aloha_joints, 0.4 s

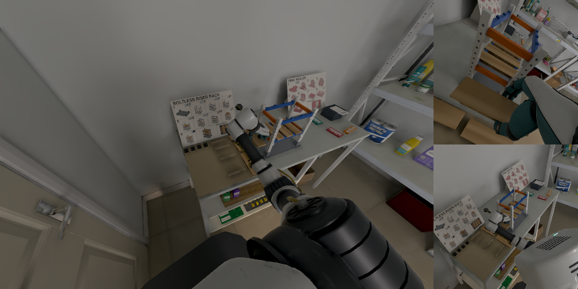R joints 20 31 92 -10 -108 90, 432 -529 180, 14 -6 -99, -19 -98 3, 44, tips 15 17 124, 23 76 125, 6 77 125, -10 42 56, -22 41 52. Torso joints 457. Base. Camera 60 -48 712, 59 -37 -71, -53 -85 0
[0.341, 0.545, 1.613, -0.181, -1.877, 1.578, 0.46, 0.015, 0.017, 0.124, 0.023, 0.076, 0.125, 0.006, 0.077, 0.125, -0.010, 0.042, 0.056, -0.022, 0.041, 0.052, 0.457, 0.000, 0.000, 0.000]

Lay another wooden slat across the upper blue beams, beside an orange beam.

[0.579, 0.608, 1.503, -0.180, -1.919, 1.419, 0.31, 0.017, 0.041, 0.119, 0.022, 0.064, 0.123, 0.005, 0.064, 0.122, -0.010, 0.043, 0.055, -0.022, 0.042, 0.051, 0.457, 0.000, 0.000, 0.000]
